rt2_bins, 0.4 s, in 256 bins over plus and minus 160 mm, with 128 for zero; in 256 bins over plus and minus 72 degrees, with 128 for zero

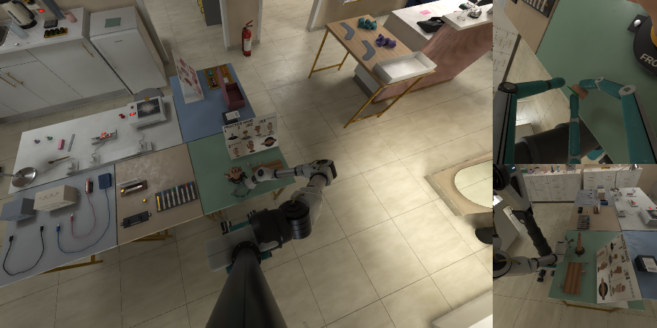R 318 -40 49, -6 74 -67, 1 -67 -74, 22, tips 0 -25 199, 13 7 201, -12 6 200. Base. Camera 30 -31 1234, 38 -13 -92, -34 -94 0

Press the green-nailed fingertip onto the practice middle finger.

0 129 143 117 132 121 134 244 128 128 128 128 128 128 128 128 128 128 128 128
